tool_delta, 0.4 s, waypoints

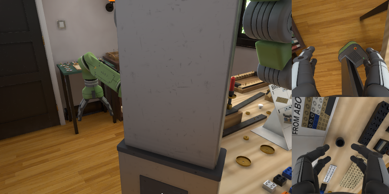R 826 526 798, 0 100 0, 81 0 -58, 55, tips 18 -35 146, 18 35 147, -18 36 147, -18 -35 147. L -251 471 893, 0 100 0, 95 0 32, 126, tips 18 74 147, 18 -74 147, -18 -74 147, -18 74 147. Base. Camera 599, -1 40 92, 100 2 0

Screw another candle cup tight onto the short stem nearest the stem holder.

R499498518500500501490t500505500i500495500m500495500r500505500 L500500500 B500500500
